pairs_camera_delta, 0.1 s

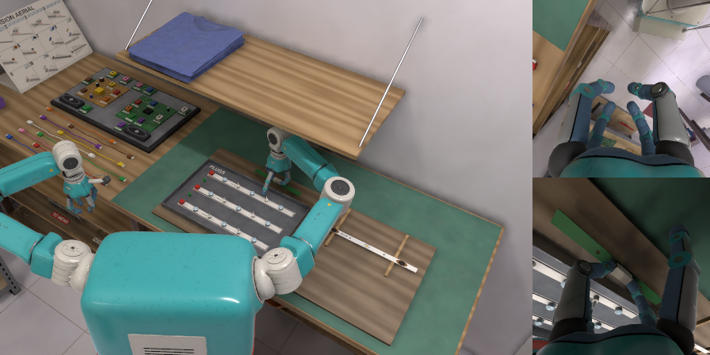R 41 9 1747, -3 70 71, 80 44 -40, 25, tips 0 -20 122, 80 0 120, 0 18 122, -81 0 119. L -570 90 1530, -3 70 71, 80 44 -41, 29, tips 0 21 123, 21 0 123, 0 -21 123, -21 0 123. Base. Camera 2116, 3 -70 -71

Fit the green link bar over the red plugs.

R: position x=-30 y=-14 z=-15 rotation rx=-0.3 ry=+7.4 rz=+7.5 grip=-15 thumb thumb_x=+0 thumb_y=+12 thumb_z=-6 index index_x=-4 index_y=+0 index_z=+2 middle middle_x=+0 middle_y=-17 middle_z=-8 ring ring_x=+3 ring_y=+0 ring_z=+1 | L: position x=+0 y=+0 z=+0 grip=+1 thumb thumb_x=+0 thumb_y=+0 thumb_z=+0 index index_x=+0 index_y=+0 index_z=+0 middle middle_x=+0 middle_y=-1 middle_z=+0 ring ring_x=+0 ring_y=+0 ring_z=+0 | base forward=+0 left=+0 turn_left=+0.0
